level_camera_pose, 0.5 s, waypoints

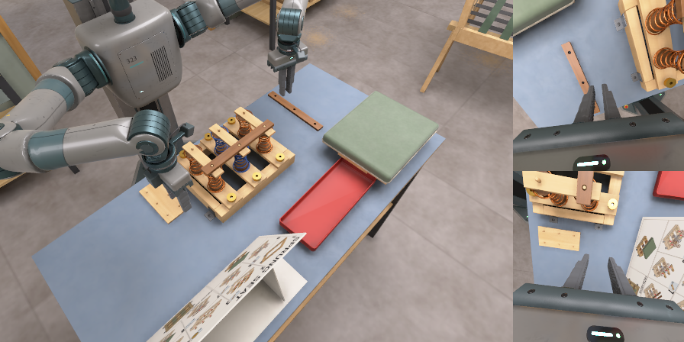R -214 709 413, 0 100 0, 70 0 -71, 44. L 89 770 901, 0 100 0, -87 0 -50, 17. Base. Camera 1771, -2 82 58, 100 2 0
R447677353500600500570500429044 L522692475500600500413500450017 B500500500

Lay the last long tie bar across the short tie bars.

R446677353 L533716485500600499425500433048
